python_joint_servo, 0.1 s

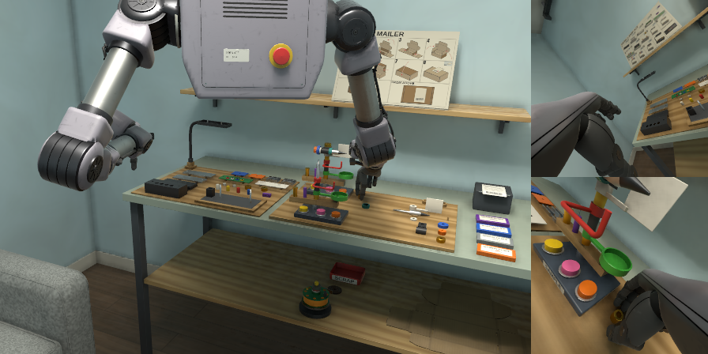R joints 13 22 65 26 -43 0, 533 -462 809, 1 7 -100, 98 -17 0, 31, tips 15 24 124, 23 69 125, 5 70 125, -11 40 66, -27 37 60. L joints -44 21 136 -17 -27 34, 339 310 1030, 50 0 -86, -86 0 -50, 96, tips 15 12 123, 26 -105 124, 5 -106 125, -16 -106 122, -40 -102 103. Torso joints 651. Base. Camera -1011 89 1377, 95 -12 -30, -12 -99 2
right.servo_j([0.234, 0.381, 1.127, 0.448, -0.747, -0.001])
right.gripper.move(0.031)
right.move_thumb(0.015, 0.024, 0.124)
right.move_index(0.023, 0.069, 0.125)
right.move_middle(0.005, 0.070, 0.125)
right.move_ring(-0.011, 0.040, 0.066)
right.move_little(-0.027, 0.037, 0.060)
left.servo_j([-0.773, 0.359, 2.382, -0.289, -0.475, 0.592])
left.gripper.move(0.096)
left.move_thumb(0.015, 0.012, 0.123)
left.move_index(0.026, -0.105, 0.124)
left.move_middle(0.005, -0.106, 0.125)
left.move_ring(-0.016, -0.106, 0.122)
left.move_little(-0.040, -0.102, 0.103)
torso.move(0.651)
base.move(0.000, 0.000, 0.000)

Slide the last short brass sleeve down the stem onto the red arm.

right.servo_j([0.232, 0.380, 1.130, 0.446, -0.748, 0.002])
right.move_little(-0.027, 0.038, 0.059)
